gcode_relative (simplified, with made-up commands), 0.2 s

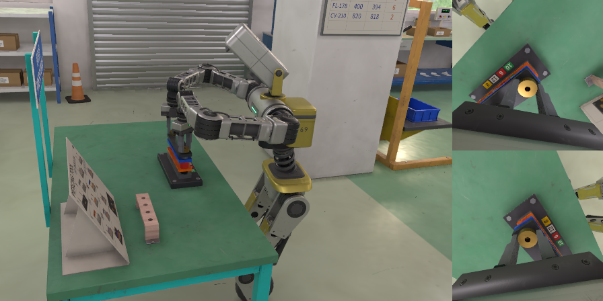R 419 -191 154, 0 1 -100, -97 23 0, 35. L 388 2 154, 0 1 -100, 68 73 0, 35. Base. Camera 535 1621 861, -18 -90 -40, -98 17 6

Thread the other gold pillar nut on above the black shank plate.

T1 G91 G1 X0.0 Y0.0 Z0.0 A0.0 B0.0 C-1.3 S0.3
T2 G91 G1 X0.0 Y0.0 Z0.0 A-0.1 B-0.1 C-1.4 S25.0
